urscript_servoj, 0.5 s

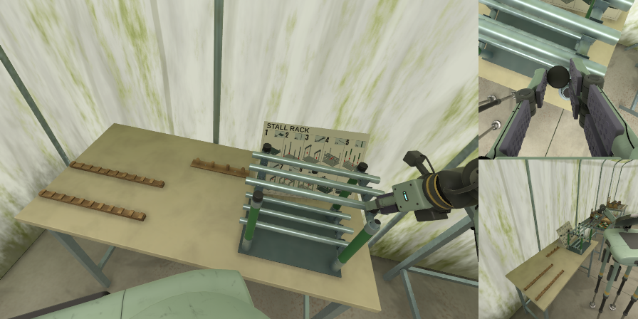R joints 23 110 -43 91 -64 107 6, 594 246 354, 6 43 -90, 99 -17 -1, 25. Torso joints 569. Base. Camera 145 63 781, 28 66 -70, 94 -32 9
servoj([0.4083, 1.9206, -0.7444, 1.5835, -1.1173, 1.8751, 0.1068])
rq_move(201)
set_torso([0.569])
set_base([0.000, 0.000, 0.0000])

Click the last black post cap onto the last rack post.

servoj([0.4301, 1.9137, -0.7533, 1.5954, -1.1499, 1.8558, 0.1198])
rq_move(254)
set_base([0.000, 0.000, 0.0002])
